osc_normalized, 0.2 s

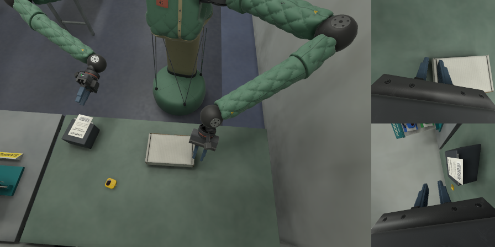R 719 -302 165, 99 -4 -14, -14 0 -99, 24. L 850 283 131, 56 -7 -82, -12 -99 1, 23. Base. Camera 1051 251 922, -40 -6 -92, -21 98 2

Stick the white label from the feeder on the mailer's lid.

[0.008, -0.006, -0.108, 0.000, 0.000, 0.000, 0.56, 0.000, 0.000, 0.000, 0.000, 0.000, 0.000, 0.57, 0.000, 0.000, 0.000]
